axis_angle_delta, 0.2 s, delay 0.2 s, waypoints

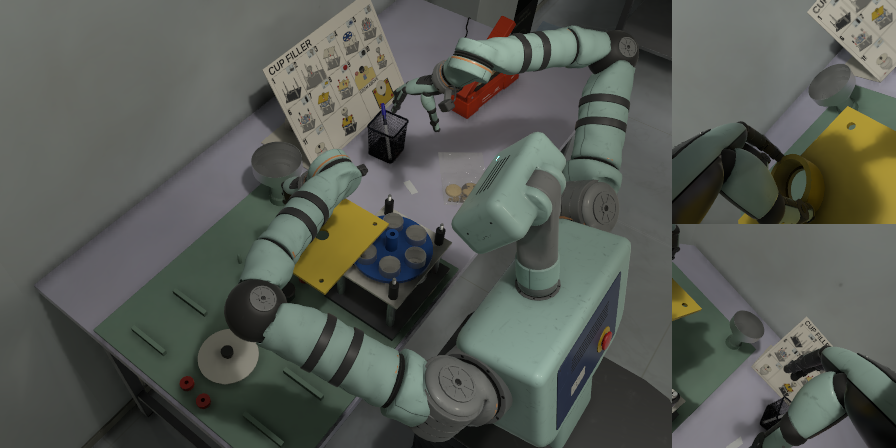R 475 -239 1096, 0 0 -100, 100 0 0, 81, tips 13 -10 103, 18 89 104, 3 90 105. L 552 40 1007, 1 0 -100, -100 -1 -1, 32, tips 11 -8 104, 11 -69 105, 5 -38 52. Base. Camera -29 643 1993, 40 -49 -78, -78 -62 -1

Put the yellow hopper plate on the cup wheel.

right position: 0.0 0.0 0.0; rotation: -0.01 -1.00 -0.04 0.1
left position: -6.4 -7.8 0.2; rotation: -0.44 0.82 -0.36 0.5; gripper: 1.8; thumb: 0.2 -3.4 -0.9; index: 0.5 3.4 -0.9; middle: 0.0 0.0 0.0
base: 0.0 0.0 0.0
